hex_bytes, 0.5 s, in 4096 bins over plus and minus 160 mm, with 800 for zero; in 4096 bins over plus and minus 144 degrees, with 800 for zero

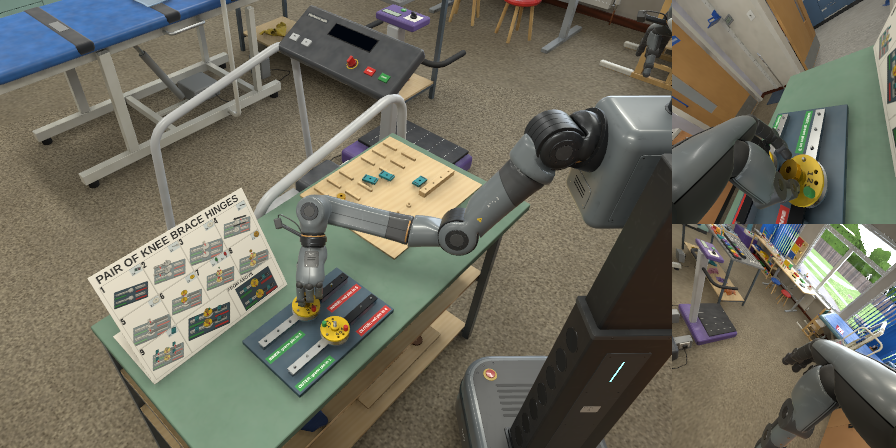R 821 667 1303, 1 100 0, 34 0 94, 96, tips 17 -13 122, 29 106 123, 6 107 125, -18 107 121. L -71 1051 825, 0 100 -1, 2 1 100, 15, tips 17 -25 124, 25 -68 125, 6 -44 75, -13 -40 67. Base. Camera 1142, 0 70 72, 100 0 0

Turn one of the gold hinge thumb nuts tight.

8008008008008008000008008008008008008008008008008008008008187E881B7FE7FD962FFF8067AE7E97FA8567EA8008007EC8008007F2800800800
